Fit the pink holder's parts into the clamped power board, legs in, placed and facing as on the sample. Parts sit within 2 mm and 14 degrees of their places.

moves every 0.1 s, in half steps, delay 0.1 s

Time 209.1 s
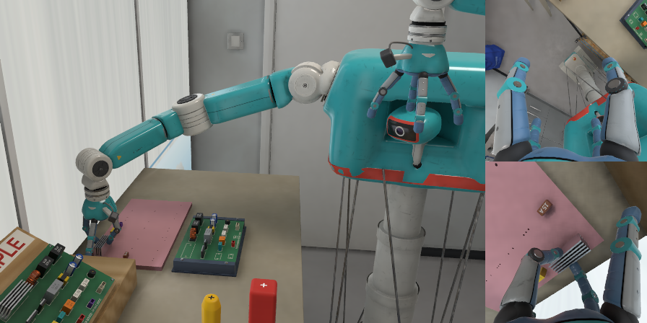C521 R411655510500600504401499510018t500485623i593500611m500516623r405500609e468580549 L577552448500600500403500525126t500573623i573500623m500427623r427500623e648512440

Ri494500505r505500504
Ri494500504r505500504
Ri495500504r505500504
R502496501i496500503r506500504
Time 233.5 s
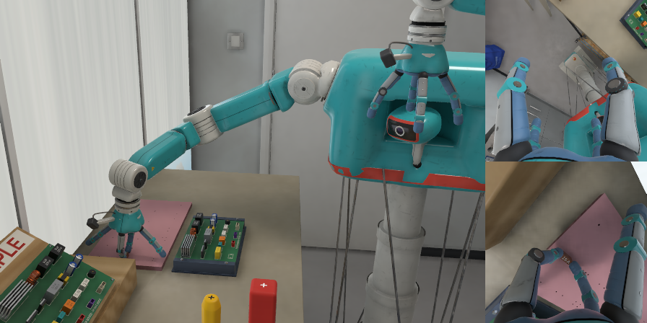C521 R428659501489599502510499600017t500485624i596500609m500516624r404500609e474591559 L577552448500600500403500525126t500573623i573500623m500427623r427500623e648512440

Ri498500502r503500503
Rt500504498i497500503m500493497r504500503
Rr505500504
hold
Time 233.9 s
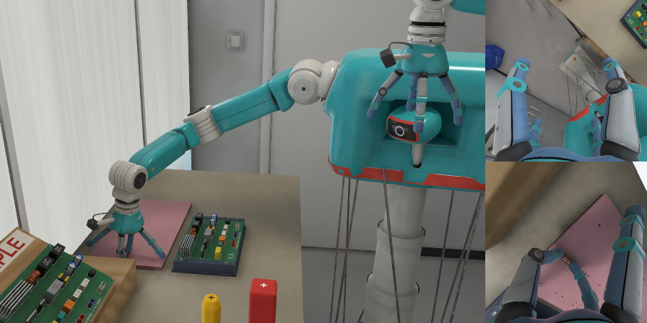C521 R428659501489599502510499600017t500485623i594500610m500515623r406500611e474591559 L577552448500600500403500525126t500573623i573500623m500427623r427500623e648512440

Ri498500501m500494498r503500503
hold
R501488503i498500501
R504474501i497500502r499500499
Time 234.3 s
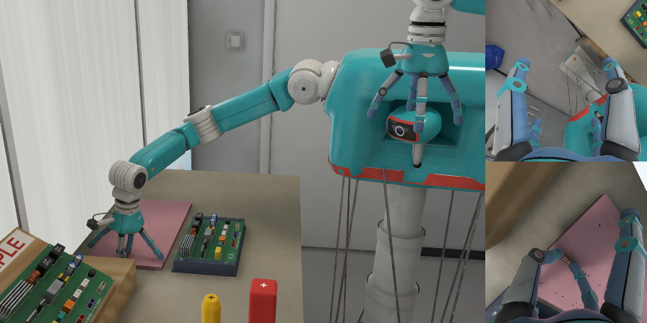C521 R428659501489599502510499600016t500485623i591500612m500515624r410500614e474591559 L577552448500600500403500525126t500573623i573500623m500427623r427500623e648512440

R510454501
R525442500
R564446498500502500500e503484535
R600460498e512498540
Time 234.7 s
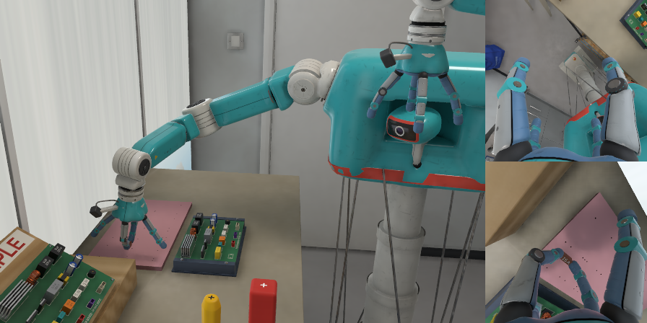C521 R430651501489599502510499600016t500485623i589500614m500515624r411500615e473586562 L577552448500600500403500525126t500573623i573500623m500427623r427500623e648512440

R620474496
R624484496
R627492494
R627498494e515526505
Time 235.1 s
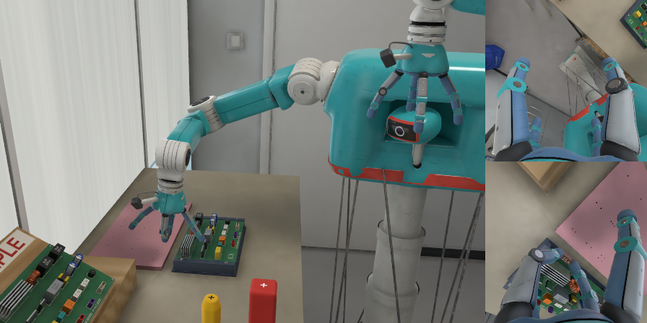C521 R458644499488599502510499599016t500485623i589500614m500515624r412500615e476586570 L577552448500600500403500525126t500573623i573500623m500427623r427500623e648512440

R626502496e516534495
R622508495e517540487
R605516495e518542483
R584522497
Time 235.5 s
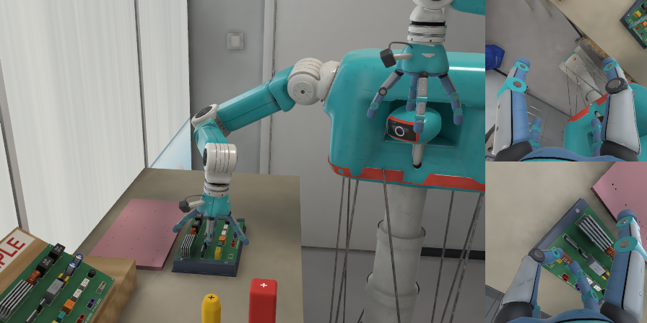C521 R485646498488599502510500599016t500485623i589500614m500515624r412500615e479593569 L577552448500600500403500525126t500573623i573500623m500427623r427500623e648512440

R551526498
R525526500
R508516501
hold
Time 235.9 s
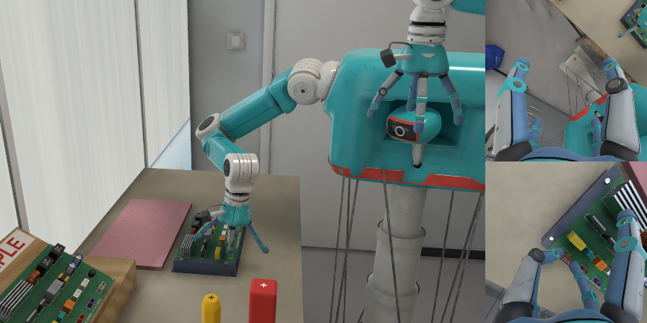C521 R494652498488599502510499599016t500485623i589500614m500515624r412500615e483600567 L577552448500600500403500525126t500573623i573500623m500427623r427500623e648512440

hold
R499498502
hold
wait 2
R500500500501500498500
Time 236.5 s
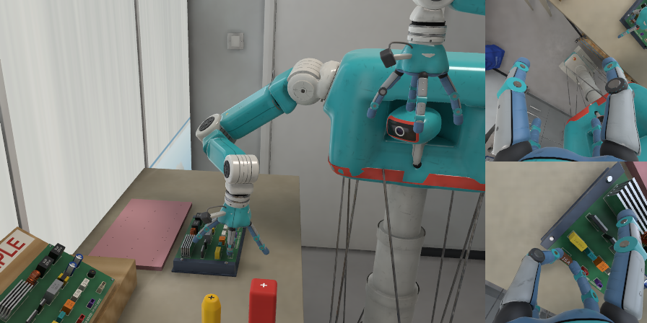C521 R494652498489599502510499599016t500485623i589500614m500515624r412500615e483600567 L577552448500600500403500525126t500573623i573500623m500427623r427500623e648512440

R502504501501500496500
R501504503
R501502503
R499504502
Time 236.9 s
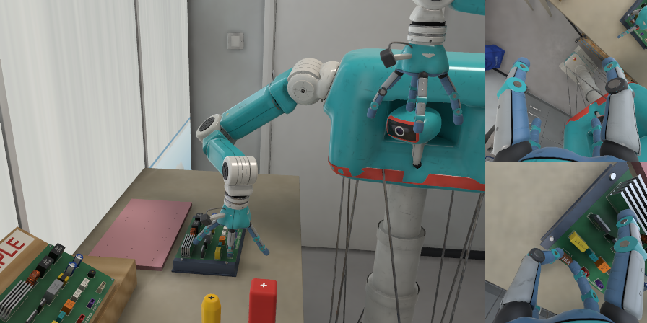C521 R495653498490600502510499599016t500485623i589500614m500515624r412500615e483600567 L577552448500600500403500525126t500573623i573500623m500427623r427500623e648512440

R500506500
hold
hold
hold
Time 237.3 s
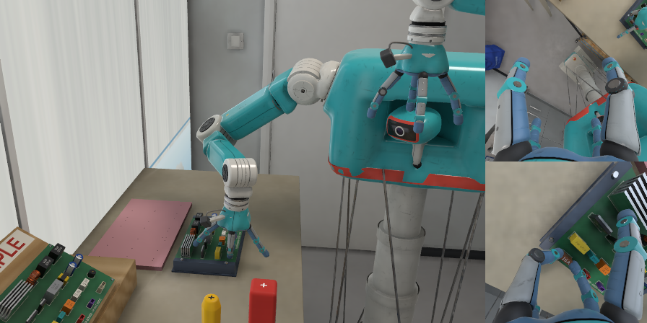C521 R495654498490600502510499599016t500485623i589500614m500515624r412500615e483600567 L577552448500600500403500525126t500573623i573500623m500427623r427500623e648512440

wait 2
R499500502499500489500t500502499m500497499r498500499
R497502501500500481500t500501500m500499500r499500500
R497502501500500487500t500498500m500501500
R500500500499500496500t500497500m500503500
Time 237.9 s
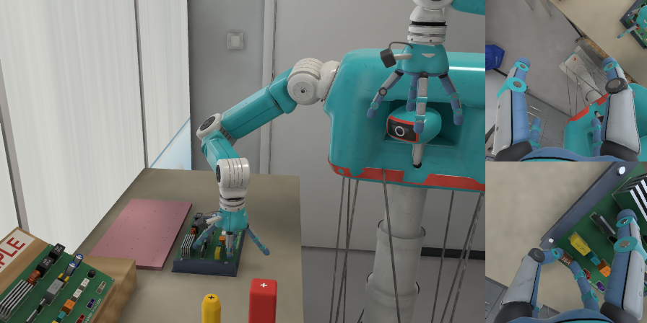C521 R494655498499600502510498599017t500485624i589500614m500516624r411500615e483600568 L577552448500600500403500525126t500573623i573500623m500427623r427500623e648512440

Rt500496500m500504500
hold
Rt500499500i504500497m500502500r495500496
Ri506500496m500500499r496500497
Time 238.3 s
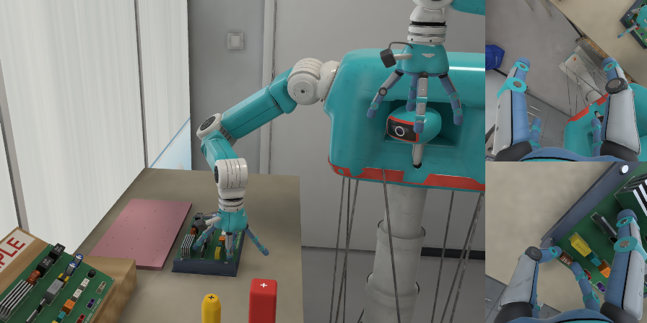C521 R494655497499600502510498599025t500481624i589500614m500519624r413500616e483600568 L577552448500600500403500525126t500573623i573500623m500427623r427500623e648512440

R502496501i506500495
R501484503i504500497r497500497
R499470502t500496500m500504500r496500497
R497450503t500488500i502500498m500512500
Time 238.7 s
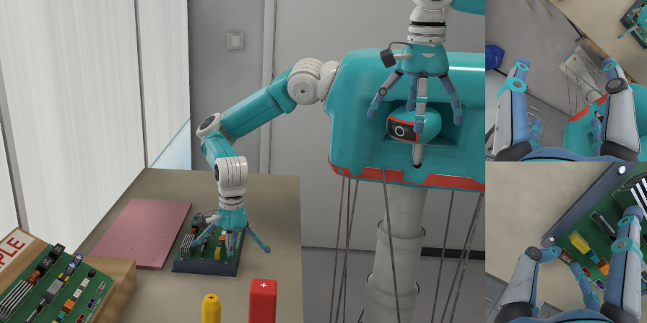C521 R495653498499600502510498599024t500481623i594500611m500519623r410500614e483600568 L577552448500600500403500525126t500573623i573500623m500427623r427500623e648512440

R491432508t500480500m500520500
R478416520t500482500m500519500r497500497e468434514
R464408532i503500497r497500497e469418530
R447414543i503500497m500507500r497500497e488430549
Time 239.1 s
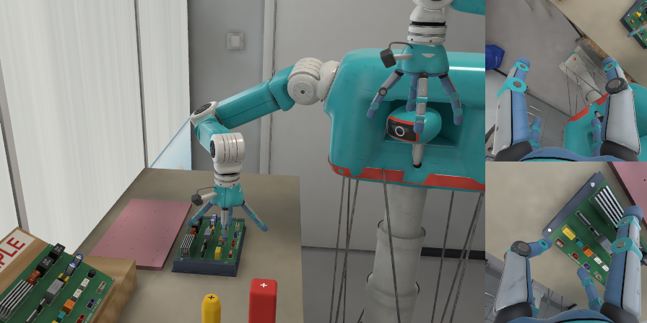C521 R491638500499600502510498599062t500461624i594500611m500537623r407500612e478591570 L577552448500600500403500525126t500573623i573500623m500427623r427500623e648512440

R435424556r498500498e503430566
R426440562498500499500r496500496e515434568
R419454564
R422470562
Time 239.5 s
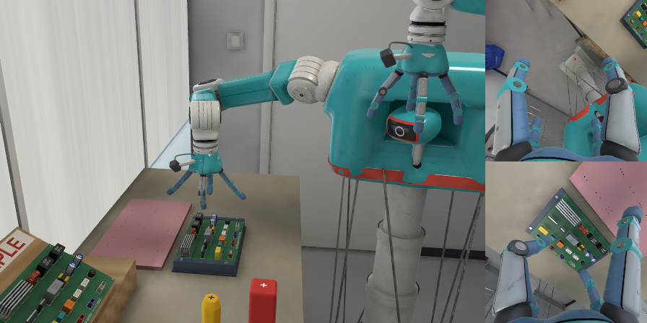C521 R479624511500600501510499599069t500459624i594500611m500541623r408500612e478576582 L577552448500600500403500525126t500573623i573500623m500427623r427500623e648512440

R430484557
R445500545
R462510531499500502500
R482508517
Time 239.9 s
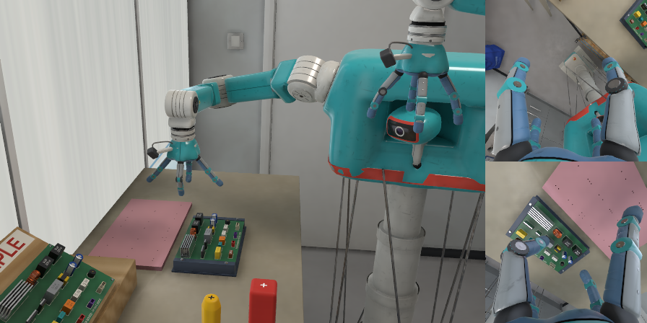C521 R463621523500600501510499599069t500459624i594500611m500541623r408500612e484574592 L577552448500600500403500525126t500573623i573500623m500427623r427500623e648512440

hold
R500498500
hold
hold
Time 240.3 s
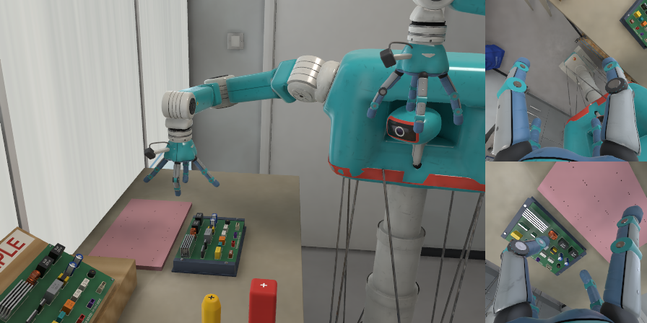C521 R462622525500600500510500599069t500459624i594500611m500541623r408500612e485574593 L577552448500600500403500525126t500573623i573500623m500427623r427500623e648512440

hold
hold
hold
hold
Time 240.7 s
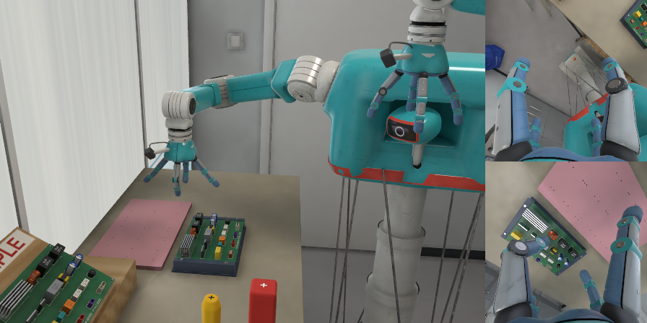C521 R462622524500600500510500599069t500459624i594500611m500541623r408500612e485574593 L577552448500600500403500525126t500573623i573500623m500427623r427500623e648512440

hold
hold
hold
hold
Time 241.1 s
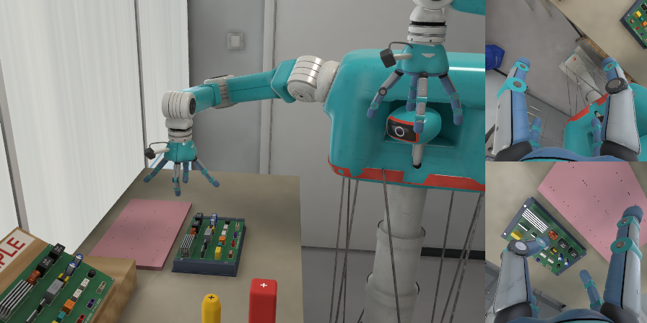C521 R462622524500600500510500599069t500459624i594500611m500541623r408500612e485574593 L577552448500600500403500525126t500573623i573500623m500427623r427500623e648512440

done
